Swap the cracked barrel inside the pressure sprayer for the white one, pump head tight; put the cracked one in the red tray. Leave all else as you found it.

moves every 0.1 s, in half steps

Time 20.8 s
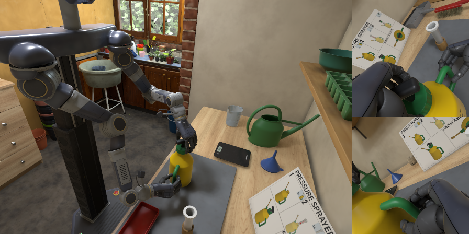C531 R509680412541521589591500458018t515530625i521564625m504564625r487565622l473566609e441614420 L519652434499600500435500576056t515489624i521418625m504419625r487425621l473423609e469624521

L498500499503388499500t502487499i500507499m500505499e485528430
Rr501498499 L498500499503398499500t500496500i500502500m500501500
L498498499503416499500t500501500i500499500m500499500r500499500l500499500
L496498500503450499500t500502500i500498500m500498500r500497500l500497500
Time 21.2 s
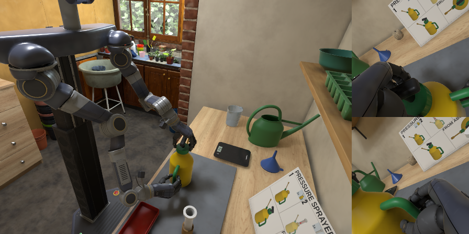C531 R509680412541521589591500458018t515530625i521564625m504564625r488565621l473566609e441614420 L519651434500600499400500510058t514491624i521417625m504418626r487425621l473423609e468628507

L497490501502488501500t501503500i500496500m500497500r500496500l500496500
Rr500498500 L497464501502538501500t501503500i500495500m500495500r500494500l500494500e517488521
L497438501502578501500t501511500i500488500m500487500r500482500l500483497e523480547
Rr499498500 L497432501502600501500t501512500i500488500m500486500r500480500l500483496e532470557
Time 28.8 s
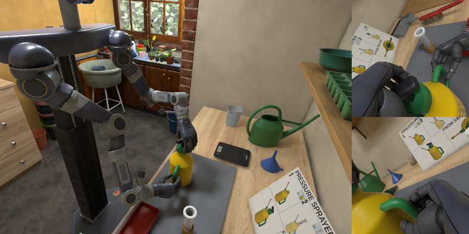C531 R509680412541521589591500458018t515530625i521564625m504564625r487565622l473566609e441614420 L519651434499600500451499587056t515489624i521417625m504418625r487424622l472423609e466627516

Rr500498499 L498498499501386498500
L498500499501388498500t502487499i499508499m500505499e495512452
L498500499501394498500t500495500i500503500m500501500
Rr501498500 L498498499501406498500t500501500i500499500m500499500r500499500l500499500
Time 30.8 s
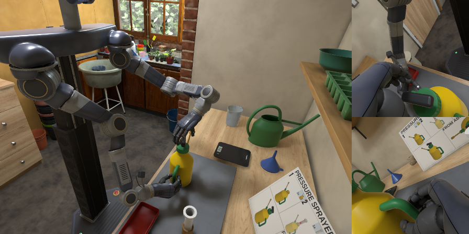C531 R509680412541521589591500458018t515530625i521564625m504564625r487564622l473566609e441614420 L519636434500600500585500552087t515504624i521402625m504401625r487401621l472401605e500600501

L496564498500608500500t500488500i500512500m500512500r500513500l500510504e522456414
Rr501500500 L498566499498592499500t500488500i500512500m500512500r500513500
L498542499500554500500t500489500i500512500m500512500r500512500l500509502
L497514501501518498500t500489500i500511500m500512500r500510500l500511500
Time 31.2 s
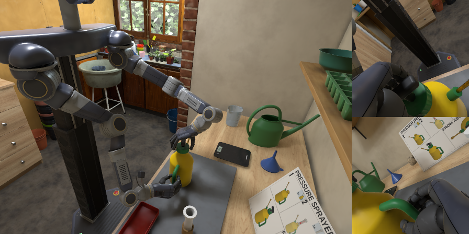C531 R509680411541521589591500458018t515530625i521564625m504564625r488564622l473566609e441614420 L519650434499600500598501479062t515492624i521415625m504414625r487416621l472412609e502594486

Lt500501500i500501500m499500500r500504500l500506500
Lt501486499i499507500m500500499
Lt502469495i499514499m500504499
L498500499t504459490i499522497m500510498
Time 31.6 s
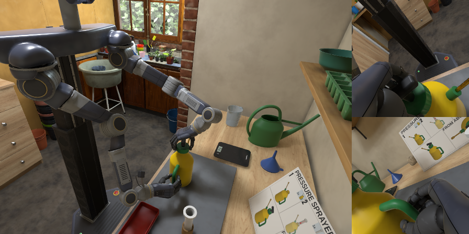C531 R509680412541521589591500458018t515530625i521564625m504564625r488564622l473566609e441614420 L519651434500600500598500478057t515488624i521416626m504416625r487420621l472418609e502593486

L496500498500494500500
L496500500500464500500t504460489i499527495m500515498r500504500l500504500
L496500500498428499500
L497500501498402499500
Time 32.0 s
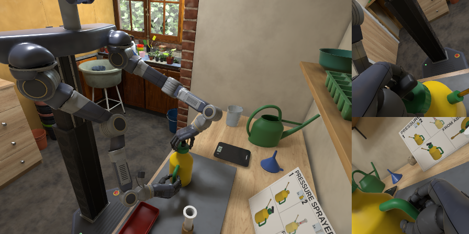C531 R509680412541521589591500458018t515530625i521564625m504564625r488564622l473566609e441614420 L519650434500600500600500505056t515487625i521416625m504416625r487423621l472421609e501597492

Rr499500500 L499500502500388500500e464556587
L499500502500384500500
L498500499500382500500t503461489
Rr500499499 L498500499500382500500t503462490i499525496
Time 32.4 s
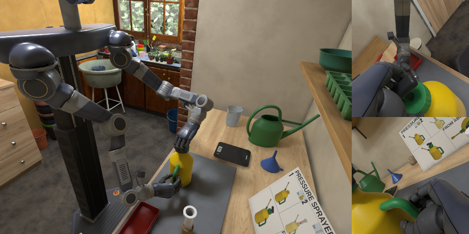C531 R509680412541521589591500458018t515530625i521564625m504564625r487565622l473566609e441614420 L519650435500600501561500579055t515487625i521416625m504417625r487424621l472422609e490611510

L500500500501382498500e412564547
L501500498501382498500t503464490m501513497
Rr501498500 L498502499498382499500t503464491i499524496
L498502499500382500500t503465491
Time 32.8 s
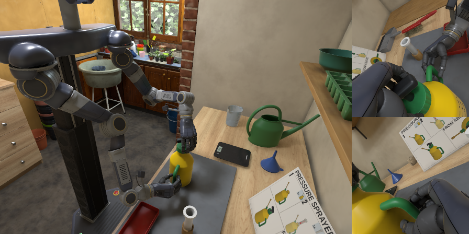C531 R509680412541521589591500458018t515530625i521564625m504564625r487565622l473566609e441614420 L518650435499600500476500597056t515487625i522416625m504417625r487424621l472422609e469625516

L501500498501384498500m500512498
Rr500498499 L501500498501386498500
L498498499501388498500
L497496501501398498500e521498461
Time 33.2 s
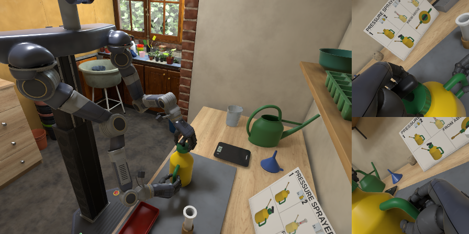C531 R509680412541521589591500458018t515530625i521564625m504564625r488565622l473566609e441614420 L518650434499600500410499544056t514488624i522417625m504417625r487424621l472422609e458632507

Rr500498499 L499494502501412498500
L500488500501444498500
Rr500501500 L498484499
Rr500501501
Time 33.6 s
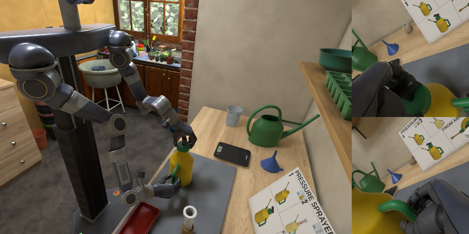C531 R509680411541521589591500458018t515530625i521564625m504564625r488563621l473566609e441614420 L519648434500600499400500503056t514488624i521417625m504417625r487424621l472422609e464630502

L497494501t505465492i499523497
hold
hold
Rt500497500i500503500m500503500r500503500l500503500 L498492499
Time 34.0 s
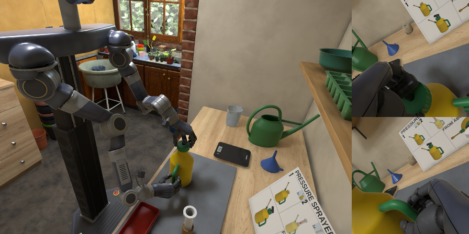C531 R509680412541521589591500458018t515530625i521564625m504564625r488564622l473566609e441614420 L519648434500600500400500503056t516488625i521416626m504417625r487424621l472422609e465630501

Rt500488500i500511500m500511500r500511500l500511500 L497482501500504500500t502464491i499524496
Rt500487500i500513500m500513500l500512500 L497462501500516500500
Ri500509500r500509500 L497442501500530500500
Rm500504500 L497424501500544500500
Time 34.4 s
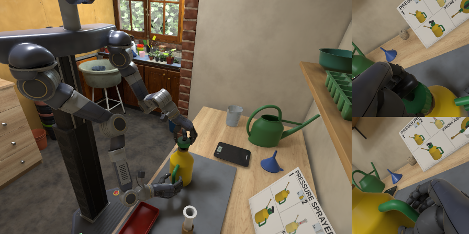C531 R509680412541521589591500458043t515518625i521576626m504576625r488575622l473578609e441614420 L519640434500600500401500515056t516488625i521416626m504417625r487424621l472422609e468629502

L496412500500554500500e552468516
R496496494r500501500 L497408501500558500500e563460517
R492492488 L497410501500560500500e562456514
R486488477 L500416511500556500500
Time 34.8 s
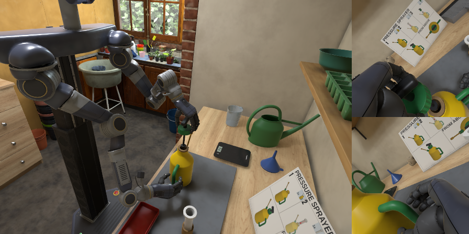C531 R509679410541521589591500458045t515517625i521576626m504577625r488577622l473579609e441614420 L519620435500600500417500556056t516488625i521416626m504417625r487424621l472422609e480621505

R481480463498500499500t500496500i500504500m500503500r500504500l500504500 L506426527500546500500
R476466455493500501500t500488500i500512500m500512500r500512500l500509501e513488499 L516448553500528500500
R478450455488498503500t500487500i500513500m500513500r500513500l500509500 L526470581500512500500
R480432465477494507500 L531488603499502502500
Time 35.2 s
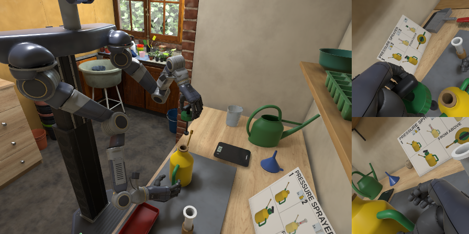C531 R505672401541526588591499458065t515507625i521587626m504587625r487587622l472588609e444611421 L523609446500600500433500574056t516488625i521416626m504417625r487424621l472422609e485615512

R485416474465492511500l500504499 L536498616499494502500
R493400486454492515500 L538500622500490500500
R497390497447490516500e499450578 L537500621500490500500e475500548
R503394512444490517500e486454577 L537500619502492501500e479494548
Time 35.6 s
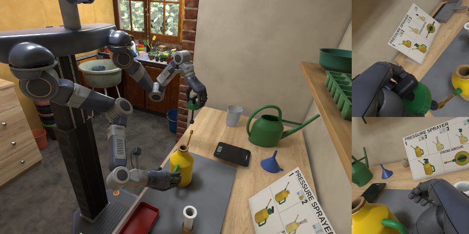C531 R502652397531558575593496465072t515503625i521590626m504590625r487591622l473590609e445602436 L532609472500600499429500570056t516488625i521416626m504417625r487424621l472422609e478617523

R510408526443490516500e468464578 L538498617502492501500t501463491e484492541
R520428548443488516500e452470579 L535498609500492500500e488490536
R528448571444490519500 L531498599501492498500
R535466590444490517500 L524498576503494499500
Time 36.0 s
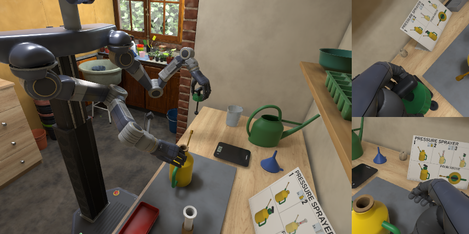C531 R507637406515588544596497474072t515503625i521590626m504590625r488591622l473591609e434595454 L540609497500600499425500566056t514487624i521416626m504417625r487424621l472422609e475615531

R541482601445490515500 L514498548502496501500
R540498598452492514500e445484541 L505498519
R536508588460492511500e465486526
R529516569471494507500 L497498497501500498500
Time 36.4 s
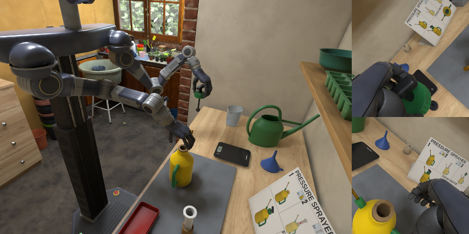C531 R515637427503599510598499481072t515503625i521590626m504590625r488591622l473591609e422592463 L543609504499600500423499564056t514487624i521416626m504417625r487424621l472422609e475614533

R522522553481496505500 Lt504464491m501513498
R513520536490498502500
R505514519496500500500
R500508509
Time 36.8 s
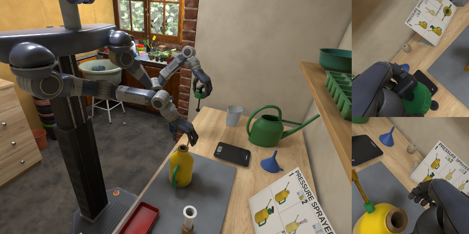C531 R519641435500600500598500483072t515503625i521590626m504590625r488591622l473591609e420593464 L543609504500600500423500564056t515487624i522416626m504417626r487424621l472422609e475614533

hold
hold
hold
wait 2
R495498496
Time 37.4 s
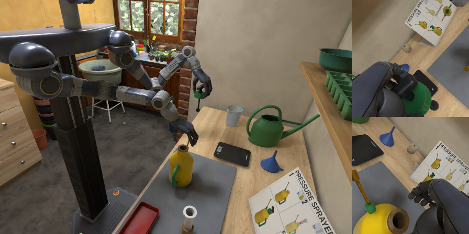C531 R520641435500600500598500483072t515503625i521590626m504590625r488591622l473591609e420593463 L543609504500600500423500564056t515487624i522416626m504417626r487424621l472422609e475614533

L495496496
hold
L496498498
hold
R498500499
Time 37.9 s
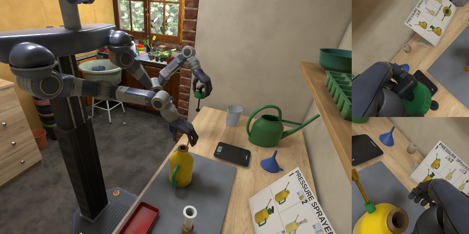C531 R519641435500600500598500483072t515503625i521590626m504590625r488591622l473591609e420593463 L542609504500600500423500564056t515487624i522416626m504417626r487424621l472422609e475614533

R496510498
R497522497
R497536497
R495544496t500504500i500497500m500496500r500496500l500496501e500514491
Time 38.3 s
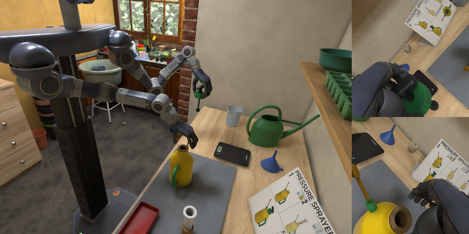C531 R519645435500600500598500483072t515503625i521590626m504590625r488591622l473591609e420596462 L542609504500600500423500564056t515487624i522416626m504417626r487424621l472422609e475614533

R495536496t500512500i500489500m500488500r500489500l500488501
R496522500500500500500i500489500m500488500r500488500
R496510498t500511500i500489500m500488500r500488500
Rt500510500i500489500m500490500r500490500l499494499
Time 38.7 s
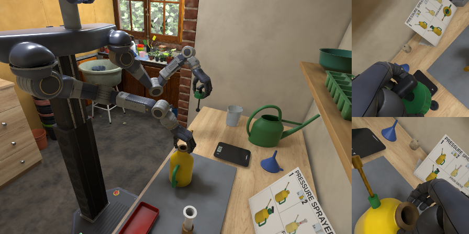C531 R519652435500600500598500483049t515514625i521579626m504578625r488578622l473579610e419598461 L543609504500600500423500564056t515487624i522416626m504417626r487424621l472422609e475614533

Rt500497500i500494500m500498500r500495500l500498499
Rt501513498i500494499m500498499r500497500l500497500
Rt502530493i500487497m500494498l500499500
R496492500t504542487i499481495m500491497 Lt505464491m500513497
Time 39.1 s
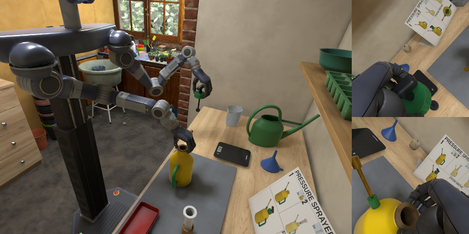C531 R519652435500600500598500483046t515515624i521576626m504576625r488572622l473575609e419598461 L543609504500600500423500564056t515487624i522416626m504417626r487424621l472422609e475614533

R498480499i499479495m500490497
R498456499t504540486i499474493m501485496r500496500l500496500
R498430499t504538487m501484496
R497406501e514454519
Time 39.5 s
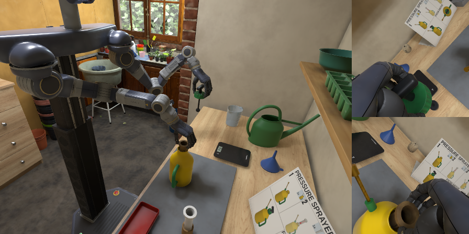C531 R519643435500600500598500483044t515518624i521578626m504576625r488569622l473571609e420594463 L543609504500600500423500564056t517488625i521416626m504417625r487424621l472422609e475614533

R496390498e517444521
R496384498e519440517 Lt501463491
R494388493e519442512
R485410478503500499500t503537488i499475494m501486496
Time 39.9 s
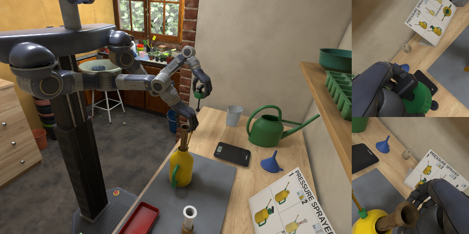C531 R519618434500600500598500483044t515518624i521577626m503576625r488568622l473570609e423581467 L542609504500600500423500564056t516488625i521416626m504417625r487424621l472422609e475614533

R472440459507502499500
R455478434512506497500t503536488i499476494
R440508413515508496500t502535489e509498495
R432526400518508495500t502534489e517502490
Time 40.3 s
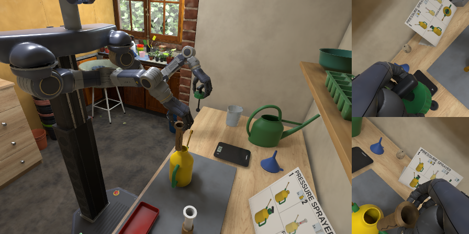C531 R510612421503600508598499479044t515518624i521577626m504576625r488568622l473570609e424578467 L543609504500600500423500564056t516488625i521416626m504417625r487424621l472422609e475614533

R429532397518508495500e530508482
R430534395518510495500i500477495e546512470
R433538399519510495500e560512457
R436552407519508495500e563522447
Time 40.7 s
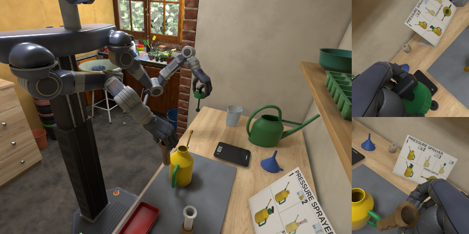C531 R495620399508597522596498472044t515518624i522577626m504576625r488568622l473570609e434580461 L542609504500600500423500564056t516488625i521416626m504417625r487424621l472422609e475614533

R442566413518508495500e560532439
R447580422518508495500e553540434
R451592428518510495500e543548427
R454596432518510495500e535552419
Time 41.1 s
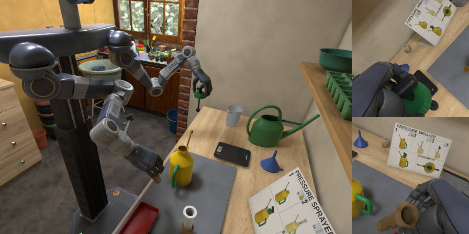C531 R484637382514593534594498465044t514518624i522577626m504576625r488568622l473570609e445589446 L543609504500600500423500564056t516488625i521416626m504417625r487424621l472422609e475614533

R453596433518508495500e530554413
R454594436517508496500e520554410
R458586442515508496500t504534490e510550417 Lt501464491
R467564455511506496500
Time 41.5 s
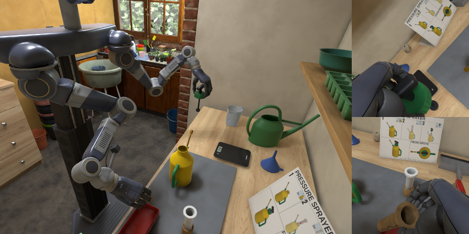C531 R475658369520587545591500460044t514518624i522577626m504576625r488568622l473570609e450601426 L543609503500600500423500564056t516488625i521416626m504417625r487424621l472422609e475614533

R478540471508504497500
R488518488
R495504498
hold
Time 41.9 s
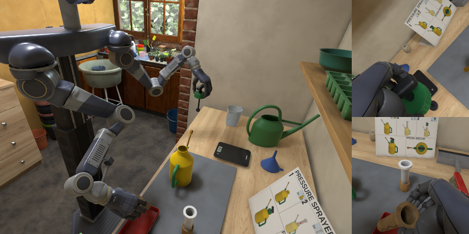C531 R472664365522585548591500458044t515518624i522577626m504576625r488568622l473570609e450605421 L542609504500600500423500564056t515487624i521417626m504417625r487424621l472422609e475614533

hold
R498510499500502500500
R500522500
R499536502500502500500
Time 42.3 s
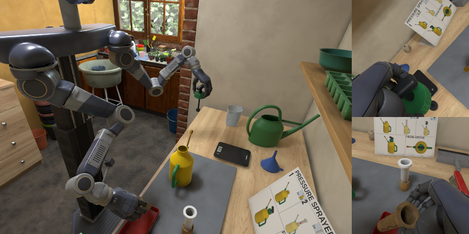C531 R473666365523585548590500457044t515518624i522577626m504576625r488568622l473570609e449605421 L543609504500600500423500564056t515487624i521417626m504417625r487424621l472422609e475614533

R497544501
R495544496497502501500
R491540485495502502500e495510487
R487534475492500503500
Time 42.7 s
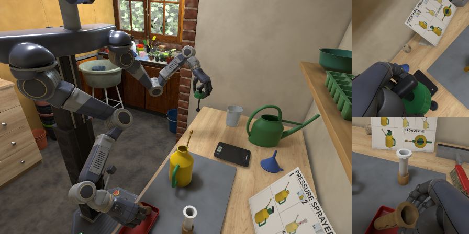C531 R472676364522586546590500456044t515518624i522577626m504576626r488568622l473570609e447608419 L542609504500600500423500564056t515487624i521417626m504417625r487424621l472422609e475614533

R483534469489500504500
R482536470487500505500
R483538473486500507500
R486538477487500505500t504533490m501487496
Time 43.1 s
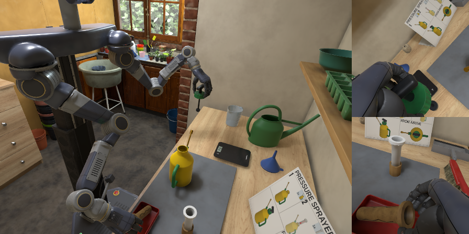C531 R469684357518590538590500456042t515518624i522578626m504573625r488568622l473570609e444612416 L542609503500600500423500564056t515487624i521417626m504417625r487424621l472422609e475614533

R489538480489500504500m501491498
R492534483489500504500t505531492i497477495
R492532488489500504500t505530492
R493528490492500503500i498478495m501492497e497504497
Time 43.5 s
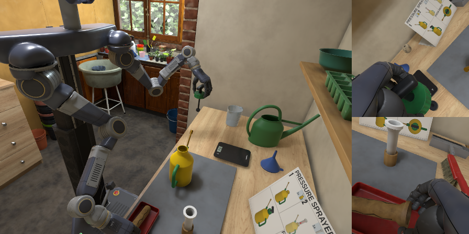C531 R467692353515594531590500457042t516518624i520578626m504573626r488568622l473570609e441615415 L542609504500600500423500564056t515487624i521417626m504417625r487424621l472422609e475614533

R494526493494500504500t503522495i499483497m501494498
R496520494495500502500t500508499i500494499m500498499
R497514497496500500500t499499500i501501500m500501500r500501500l500501500 Lt504464491
Rt499498500i501502500m500502500r500503500l500503500
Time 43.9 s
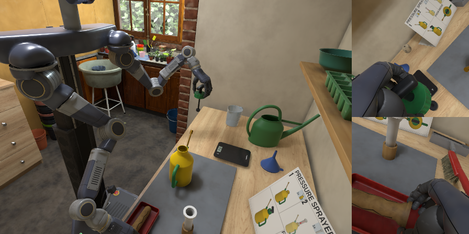C531 R467697352514595528590500457044t516517624i520579626m504573625r488568622l473571609e441616414 L543609504500600500423500564056t515487624i521417626m504417625r487424621l472422609e475614533

Rt499497500i500503500m500505500r500504500l500504500
Rt500496500i500504500m500505500r500505500l500505500
Rt500491500i500509500m500511500r500516500l500513500
Rt500493500i500505500m500509500r500513500
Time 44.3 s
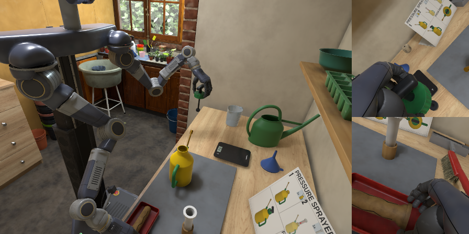C531 R467697352514595528590500457056t515512624i521585626m504580626r488576622l472578610e440616414 L542609504500600500423500564056t516488625i521416626m504417625r487424621l472422609e475614533

Rt500496500i500501500m500506500r500510499
Rl500504500
Ri500498500r500501500
Rt500501500
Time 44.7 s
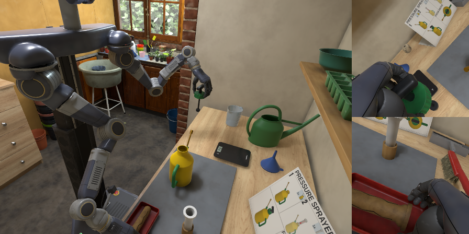C531 R467697352514595528590500457063t515507624i521586626m504586626r487586621l472588609e440616414 L543609504500600500423500564056t516488625i521416626m504417625r487424621l472422609e475614533

Rl500501500
Rl500502499
hold
R498496499
R497488501l499502499
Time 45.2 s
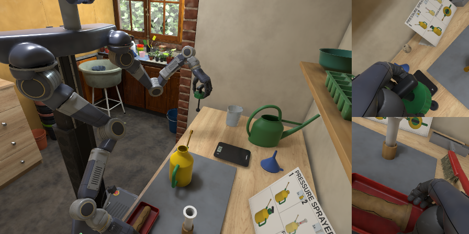C531 R467697352514595528590500457062t515508624i521585626m504586626r487586622l473587610e441616414 L542609504500600500423500564056t516488625i521416626m504417625r487424621l472422609e475614533

R499474502l499502499
R500460500
R508446501497498501500t500495500i500505500m500505500r500505500l499506498 Lt502464491
R520434504495496502500e521472522
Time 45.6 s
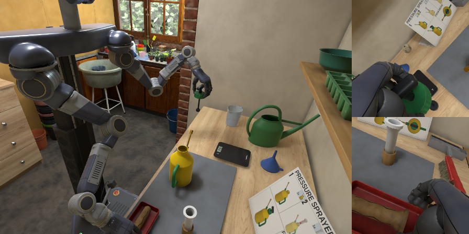C531 R468688353513595527590499457064t515507624i521586626m504587626r487587622l473586610e442614418 L542609503500600500423500564056t516488625i521416626m504417625r487424621l472422609e475614533

R536424507492492503500e525466528
R552418510488488503500e520464533
R565416511485486504500e518464534
R571414513484486506500e517462531
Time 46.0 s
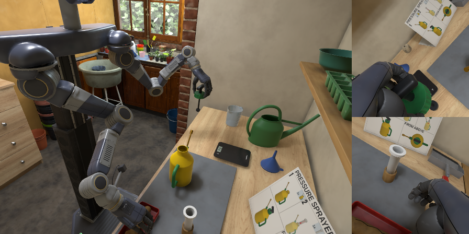C531 R479671354509598519594499465072t515504624i521590626m504591626r487591622l473589609e447606425 L543609504500600500423500564056t515488625i521416626m504417625r487424621l472422609e475614533

R573422512484486506500e515466526
R575436513485486504500e514468519
R579458515488488503500l500503499e512474512
R581480514490492502500e512480503
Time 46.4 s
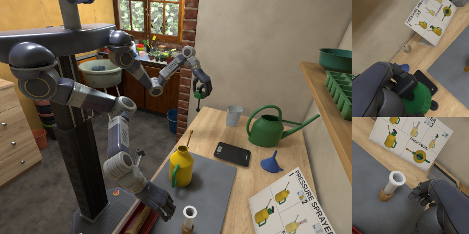C531 R496657357503600508597499475072t515503624i521590626m504591626r487591622l473589609e450599430 L542609504500600500423500564056t515488625i521416626m504417625r487424621l472422609e475614533

R583496515493492501500e512486497
R586506514493492501500e512490488
R581510514493494501500e511490485
R571510513493496501500e512490483
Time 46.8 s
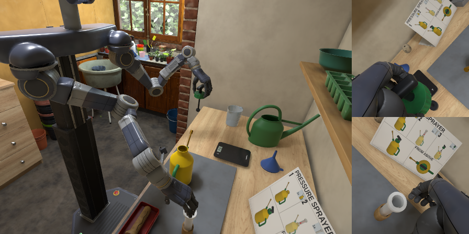C531 R516658360500600503598500480072t515503624i521590626m504591626r487591622l473592608e453596427 L543609503500600500423500564056t515488625i521416626m504417625r487424621l472422609e475614533

R554508511494496499500e511494485
R536506507
R518502504498498499500
R504500500
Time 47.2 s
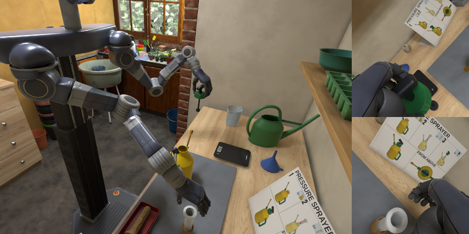C531 R525659362500600500598500482072t515503624i521590626m504591626r487591622l473592608e454595425 L543609504500600500423500564056t515488625i521416626m504417625r487424621l472422609e475614533

hold
hold
hold
hold
R496510500
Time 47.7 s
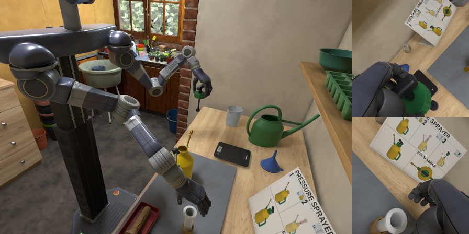C531 R525659362500600500598500483072t515503624i521590626m504591626r487591622l473592608e454595425 L542609504500600500423500564056t515488625i521416626m504417625r487424621l472422609e475614533

R496524500
R494540499
R494546499t500504500i500497500m500496500r500496500l500496501
R494540499501500498500t500512500i500489500m500488500r500488500l500488501
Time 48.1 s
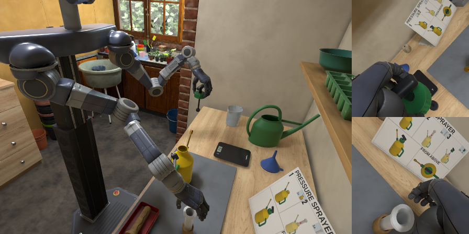C531 R524667362500600500598500483071t515504624i521590626m504590626r487590622l473590609e453599423 L543609504500600500423500564056t515488625i521416626m504417625r487424621l472422609e475614533

R496524498t500512500m500488500l500489500
R498510499t500511500i500489500m500488500r500488500l499493499
Rt500510500i500489500m500494500l499493499
Rt500498500i500499500m500499500r500494500l500496500
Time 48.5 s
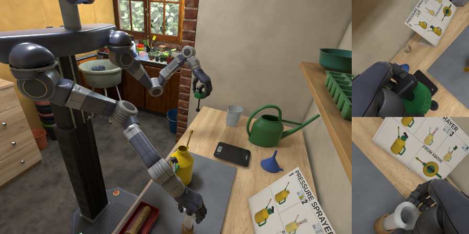C531 R525671362500600500598500483047t515515625i521577626m504577626r487575622l472577609e452600422 L542609504500600500423500564056t515488625i521416626m504417625r487424621l472422609e475614533

Rt501514498i500494499m500497499
Rt502530493i500486497m500493498
R496494498t504541487i499479495m500489497 Lt501464491m501512498
R496482498m500488496e507486503
